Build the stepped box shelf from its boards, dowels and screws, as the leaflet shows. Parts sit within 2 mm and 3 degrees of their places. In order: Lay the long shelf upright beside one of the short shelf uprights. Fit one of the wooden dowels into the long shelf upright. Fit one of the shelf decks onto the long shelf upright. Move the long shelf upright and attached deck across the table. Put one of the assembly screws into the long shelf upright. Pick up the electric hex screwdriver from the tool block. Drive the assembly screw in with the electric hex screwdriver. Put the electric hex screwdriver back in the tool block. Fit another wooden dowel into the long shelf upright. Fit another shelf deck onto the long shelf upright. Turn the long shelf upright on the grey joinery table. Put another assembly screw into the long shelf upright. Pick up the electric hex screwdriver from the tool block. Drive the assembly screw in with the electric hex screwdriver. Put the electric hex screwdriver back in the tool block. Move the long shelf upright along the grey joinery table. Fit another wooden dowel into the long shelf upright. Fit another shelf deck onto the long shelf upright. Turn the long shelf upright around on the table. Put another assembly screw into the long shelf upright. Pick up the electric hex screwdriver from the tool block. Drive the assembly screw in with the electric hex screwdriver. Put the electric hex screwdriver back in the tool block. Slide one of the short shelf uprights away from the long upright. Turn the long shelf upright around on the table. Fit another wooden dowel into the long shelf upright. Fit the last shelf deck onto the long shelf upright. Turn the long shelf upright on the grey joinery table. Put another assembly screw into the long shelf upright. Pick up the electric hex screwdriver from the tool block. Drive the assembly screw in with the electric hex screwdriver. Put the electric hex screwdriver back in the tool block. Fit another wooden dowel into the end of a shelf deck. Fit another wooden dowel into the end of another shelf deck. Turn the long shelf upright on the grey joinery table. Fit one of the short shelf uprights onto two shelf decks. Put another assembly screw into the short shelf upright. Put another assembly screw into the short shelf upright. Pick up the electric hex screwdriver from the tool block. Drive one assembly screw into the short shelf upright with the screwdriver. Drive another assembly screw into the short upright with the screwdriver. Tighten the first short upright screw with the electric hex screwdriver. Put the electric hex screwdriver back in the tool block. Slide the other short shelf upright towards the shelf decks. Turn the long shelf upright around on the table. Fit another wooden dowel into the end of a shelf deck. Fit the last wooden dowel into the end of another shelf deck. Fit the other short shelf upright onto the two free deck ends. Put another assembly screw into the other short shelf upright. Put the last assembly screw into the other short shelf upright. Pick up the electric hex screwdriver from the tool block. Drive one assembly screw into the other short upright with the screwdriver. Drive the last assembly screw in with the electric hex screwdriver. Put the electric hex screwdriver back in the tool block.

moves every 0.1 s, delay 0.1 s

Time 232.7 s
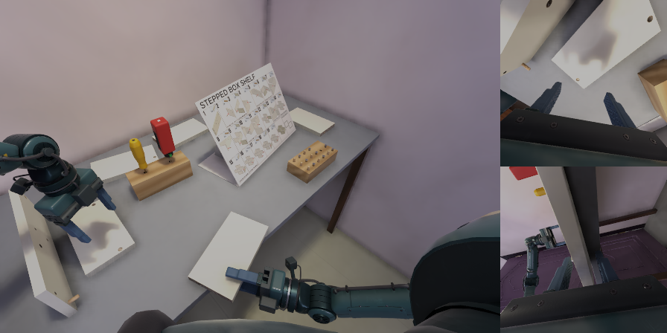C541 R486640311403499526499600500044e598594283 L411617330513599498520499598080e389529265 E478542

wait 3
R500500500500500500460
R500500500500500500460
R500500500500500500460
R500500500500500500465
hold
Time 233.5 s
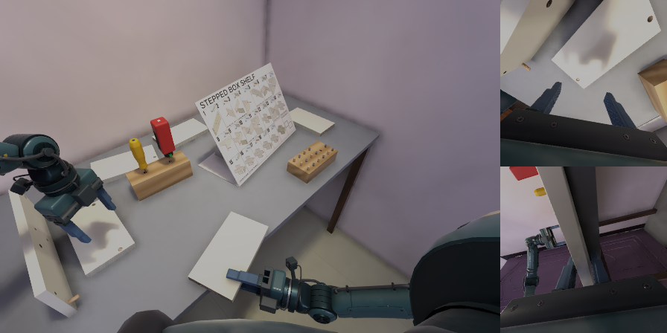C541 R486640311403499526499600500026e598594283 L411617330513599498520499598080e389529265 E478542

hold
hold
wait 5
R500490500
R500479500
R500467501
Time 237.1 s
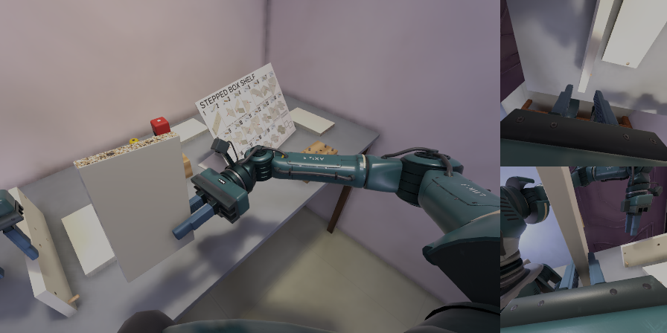C541 R466583305433510426426506567018e575568324 L397601298516597484572500570040e373524237 E478542

R481524516527492484500e462468518
R481525519527494483500e460467514
R482525522527495482500e457466510
R482524523526497481500e454466506
R483522524526500480500
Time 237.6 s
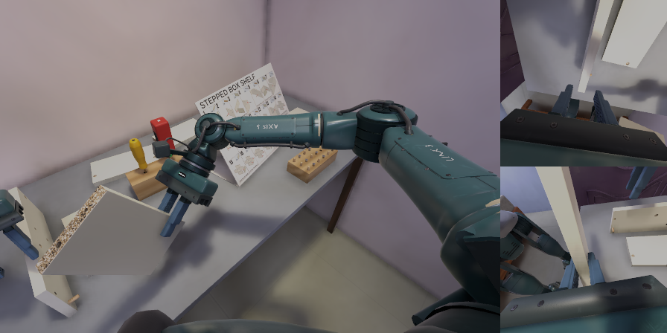C541 R455597314457566438417498555018e553550333 L397601298516597484572500570040e373524237 E478542

R483519524526502480500
R484515522525505480500
R484513519525507480500
R484510516525508480500
R485508511523509481500
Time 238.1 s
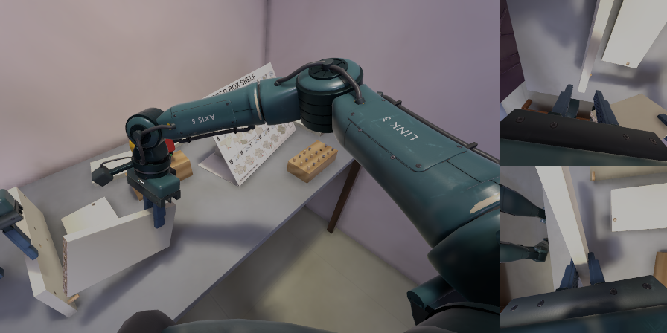C541 R446607326489598482420502561018e525534329 L397601298516597484572500570040e373524237 E478542

R488505507519509486500
R491503503514507490500
R496501501507504495500
hold
hold
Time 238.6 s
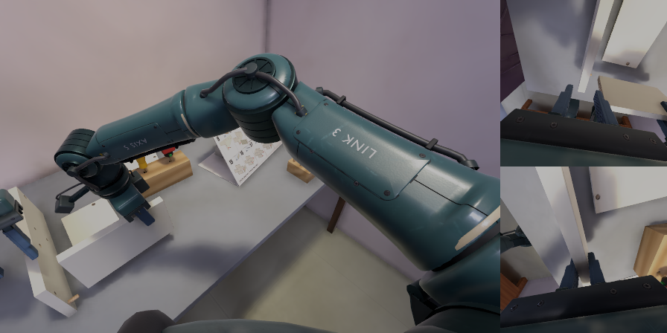C541 R441610330513598514430499571018e505531318 L397601298516597484572500570040e373524237 E478542

hold
hold
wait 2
R499500499
hold
R499499499499500500500
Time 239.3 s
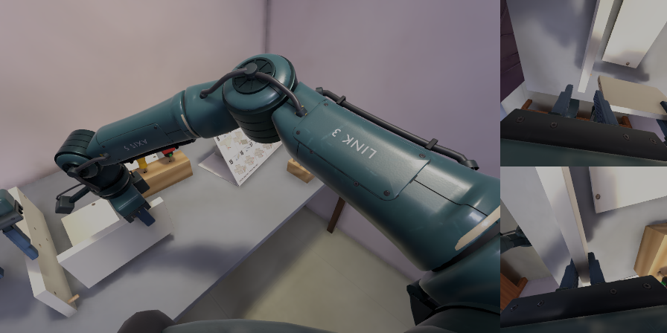C541 R441610330513598513430499571018e505531318 L397601298516597484572500570040e373524237 E478542

hold
R500499500
hold
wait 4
R500511499
R500522498
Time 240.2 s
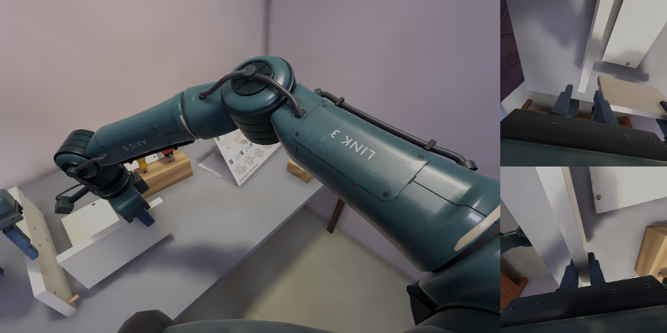C541 R441610330513598513430500571018e505531318 L397601298516597484572500570040e373524237 E478542

R499522498
R499516499
R500513500
R500511500
hold
